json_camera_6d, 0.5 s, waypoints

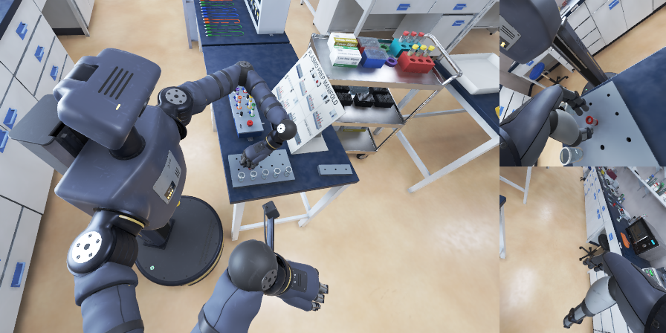R 91 253 506, -9 50 86, 98 20 -1, 96, tips 15 -12 123, 21 106 124, 4 106 125, -13 107 122, -28 104 102. L 8 -18 933, -9 50 86, 94 -24 24, 27, tips 15 -26 124, 24 -68 125, 6 -68 125, -10 -40 66, -21 -39 59. Base. Camera 1663, 9 -50 -86
{"right": {"position": [0.091, 0.253, 0.506], "rotation": [0.176, -0.841, 0.512, 0.980, 0.199, -0.009], "gripper": 0.096, "thumb": [0.015, -0.012, 0.123], "index": [0.021, 0.106, 0.124], "middle": [0.004, 0.106, 0.125], "ring": [-0.013, 0.107, 0.122], "little": [-0.028, 0.104, 0.102]}, "left": {"position": [0.008, -0.018, 0.933], "rotation": [-0.322, -0.832, 0.452, 0.943, -0.237, 0.236], "gripper": 0.027, "thumb": [0.015, -0.026, 0.124], "index": [0.024, -0.068, 0.125], "middle": [0.006, -0.068, 0.125], "ring": [-0.010, -0.040, 0.066], "little": [-0.021, -0.039, 0.059]}, "base": [0.000, 0.000, 0.000]}

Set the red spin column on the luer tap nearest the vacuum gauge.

{"right": {"position": [0.092, 0.253, 0.506], "rotation": [0.176, -0.841, 0.512, 0.980, 0.199, -0.009], "gripper": 0.096, "thumb": [0.015, -0.012, 0.123], "index": [0.021, 0.106, 0.124], "middle": [0.004, 0.106, 0.125], "ring": [-0.013, 0.107, 0.122], "little": [-0.028, 0.104, 0.102]}, "left": {"position": [0.005, -0.006, 0.953], "rotation": [-0.322, -0.832, 0.452, 0.943, -0.236, 0.236], "gripper": 0.010, "thumb": [0.015, -0.035, 0.124], "index": [0.024, -0.058, 0.125], "middle": [0.006, -0.058, 0.125], "ring": [-0.010, -0.040, 0.066], "little": [-0.021, -0.040, 0.058]}, "base": [0.000, 0.000, 0.000]}
